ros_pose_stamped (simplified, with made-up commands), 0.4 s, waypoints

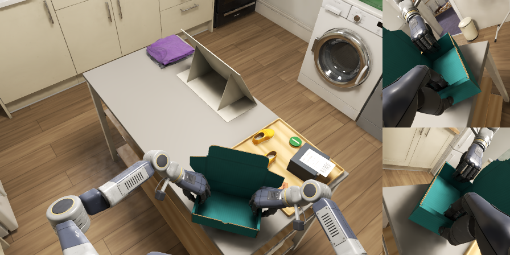R 527 -113 81, 1 11 -99, 8 99 11, 4, tips 15 35 124, 21 54 125, 4 55 125, -13 56 122, -28 57 109. L 528 108 81, 1 -10 -100, -8 99 -10, 5, tips 16 -40 124, 21 -58 125, 4 -61 125, -13 -63 122, -27 -66 109. Base. Camera -3 -3 1111, 63 15 -76, 23 -97 0
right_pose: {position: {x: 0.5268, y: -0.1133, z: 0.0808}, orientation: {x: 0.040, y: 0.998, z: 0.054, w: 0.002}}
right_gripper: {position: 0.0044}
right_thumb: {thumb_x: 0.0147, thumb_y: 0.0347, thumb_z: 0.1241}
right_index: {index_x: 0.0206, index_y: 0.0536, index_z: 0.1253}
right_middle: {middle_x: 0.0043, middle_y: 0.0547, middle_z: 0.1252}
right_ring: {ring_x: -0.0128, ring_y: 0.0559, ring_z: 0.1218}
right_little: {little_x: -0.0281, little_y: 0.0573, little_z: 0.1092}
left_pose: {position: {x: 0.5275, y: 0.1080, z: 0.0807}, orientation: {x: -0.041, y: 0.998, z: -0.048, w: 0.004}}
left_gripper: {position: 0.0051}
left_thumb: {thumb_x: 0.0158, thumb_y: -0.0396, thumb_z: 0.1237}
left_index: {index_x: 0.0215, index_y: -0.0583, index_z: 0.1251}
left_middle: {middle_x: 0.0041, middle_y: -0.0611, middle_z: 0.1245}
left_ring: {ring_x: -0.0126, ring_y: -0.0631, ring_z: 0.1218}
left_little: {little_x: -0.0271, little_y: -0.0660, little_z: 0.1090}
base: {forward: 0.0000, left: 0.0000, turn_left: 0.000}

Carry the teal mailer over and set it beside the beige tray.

right_pose: {position: {x: 0.5278, y: -0.1131, z: 0.0806}, orientation: {x: 0.043, y: 0.998, z: 0.053, w: 0.003}}
right_gripper: {position: 0.0000}
right_thumb: {thumb_x: 0.0160, thumb_y: 0.0559, thumb_z: 0.1161}
right_index: {index_x: 0.0201, index_y: 0.0448, index_z: 0.1219}
right_middle: {middle_x: 0.0047, middle_y: 0.0468, middle_z: 0.1213}
right_ring: {ring_x: -0.0124, ring_y: 0.0514, ring_z: 0.1200}
right_little: {little_x: -0.0267, little_y: 0.0548, little_z: 0.1085}
left_pose: {position: {x: 0.5284, y: 0.1087, z: 0.0803}, orientation: {x: -0.043, y: 0.998, z: -0.050, w: 0.003}}
left_gripper: {position: 0.0000}
left_thumb: {thumb_x: 0.0192, thumb_y: -0.0577, thumb_z: 0.1166}
left_index: {index_x: 0.0201, index_y: -0.0465, index_z: 0.1205}
left_middle: {middle_x: 0.0042, middle_y: -0.0570, middle_z: 0.1230}
left_ring: {ring_x: -0.0123, ring_y: -0.0597, ring_z: 0.1208}
left_little: {little_x: -0.0273, little_y: -0.0644, little_z: 0.1092}
base: {forward: -0.0039, left: -0.0471, turn_left: 0.077}
